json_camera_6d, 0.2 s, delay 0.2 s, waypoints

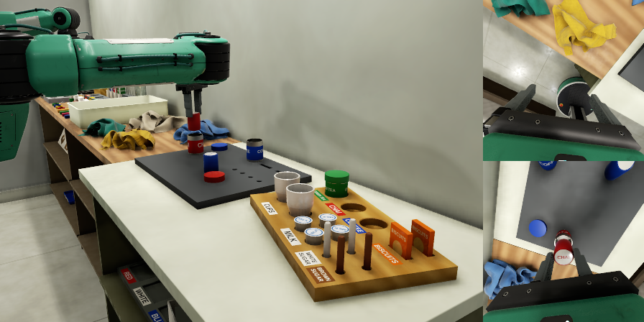R -152 -156 1354, 3 96 28, -46 26 -85, 40. L -562 -258 1428, 2 96 28, 79 15 -60, 110. Base. Camera 378, -2 -96 -28
{"right": {"position": [-0.152, -0.156, 1.354], "rotation": [0.888, 0.106, -0.448, -0.460, 0.264, -0.848], "gripper": 0.040}, "left": {"position": [-0.562, -0.258, 1.428], "rotation": [0.616, -0.231, 0.753, 0.788, 0.153, -0.597], "gripper": 0.110}, "base": [0.000, 0.000, 0.000]}

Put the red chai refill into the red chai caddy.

{"right": {"position": [-0.151, -0.140, 1.357], "rotation": [0.888, 0.106, -0.448, -0.460, 0.265, -0.847], "gripper": 0.037}, "left": {"position": [-0.561, -0.258, 1.428], "rotation": [0.616, -0.232, 0.753, 0.788, 0.154, -0.597], "gripper": 0.110}, "base": [0.000, 0.000, 0.000]}
